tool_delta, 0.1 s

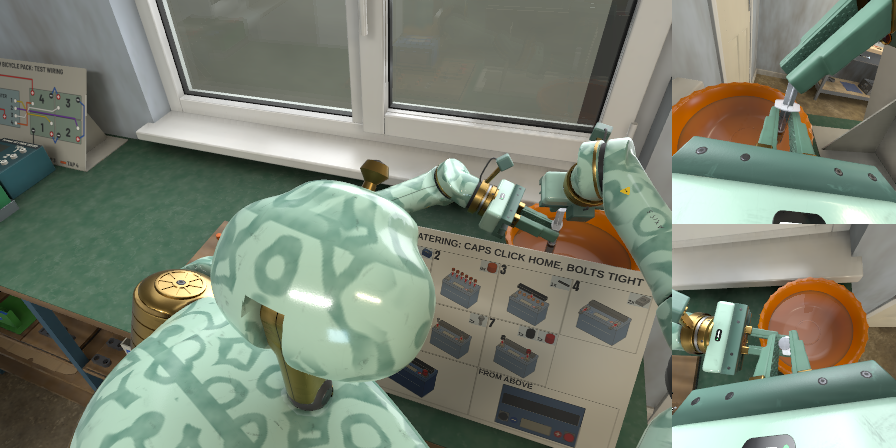R 356 550 646, 12 79 60, 98 -1 -18, 16. L 352 613 649, 85 26 -47, -48 0 -88, 15. Base. Camera 772, -5 66 75, 100 8 0

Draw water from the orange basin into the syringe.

R504500494500500500484 L499500500500500500485 B500500500
